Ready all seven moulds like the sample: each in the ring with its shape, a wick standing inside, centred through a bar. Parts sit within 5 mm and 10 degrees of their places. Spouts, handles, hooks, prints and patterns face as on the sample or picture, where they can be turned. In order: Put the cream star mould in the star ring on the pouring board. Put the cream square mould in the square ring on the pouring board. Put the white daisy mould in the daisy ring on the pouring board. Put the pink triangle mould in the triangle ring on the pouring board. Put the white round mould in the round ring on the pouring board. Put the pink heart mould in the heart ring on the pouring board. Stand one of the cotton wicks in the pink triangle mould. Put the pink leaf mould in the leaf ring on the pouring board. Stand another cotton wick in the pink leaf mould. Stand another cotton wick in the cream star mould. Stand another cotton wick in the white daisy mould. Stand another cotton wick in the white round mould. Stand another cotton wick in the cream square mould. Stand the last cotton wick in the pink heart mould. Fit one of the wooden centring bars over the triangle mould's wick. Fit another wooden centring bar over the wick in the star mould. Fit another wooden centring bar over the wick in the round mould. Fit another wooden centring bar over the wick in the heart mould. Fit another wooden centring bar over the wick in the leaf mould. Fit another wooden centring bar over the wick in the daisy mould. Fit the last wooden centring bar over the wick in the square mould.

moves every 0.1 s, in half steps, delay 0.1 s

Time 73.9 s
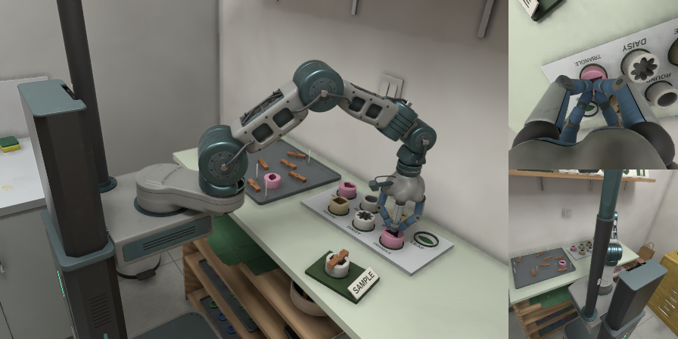C528 R600659476500600500544500590019t500482657i518500657m500519657r482500658e536562468

Rr499500500
hold
hold
R500480500
R498458501t500494500i506500500m500506500r494500500e485488492
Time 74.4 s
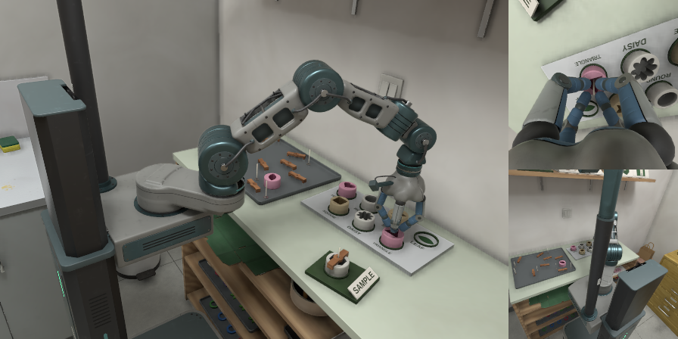C528 R600656477500600500544500590018t500481657i518500657m500518658r481500658e535562468

R488440510500502500500t500482500i518500500m500518500r482500500
R475434522502506499500t500477500i526500500m500526500r475500500
R454454547502516499500t500481500
R434480566500526500500
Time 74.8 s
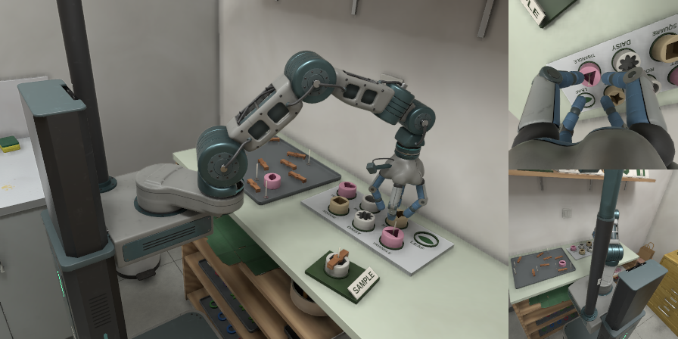C528 R595645481501600500549499587062t500459657i540500658m500540658r460500658e528555468

R424496575500532500500
R425498577500536500500
R424500575500536500500
R424500575502536499500
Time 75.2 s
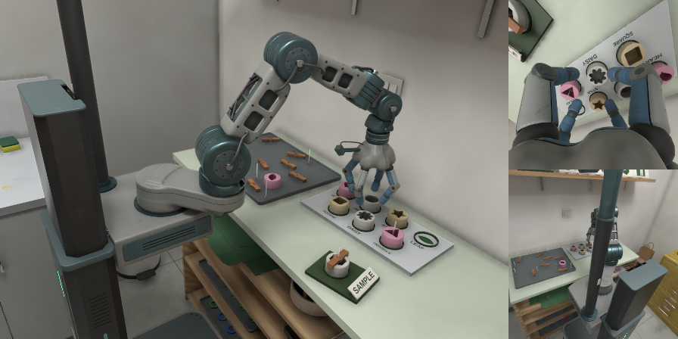C528 R579645497502600500569499572071t500455657i545500657m500545658r455500658e517547475

R424500575502536499500
R424500573500538500500
R424500573500538500500
R424500575500536500500
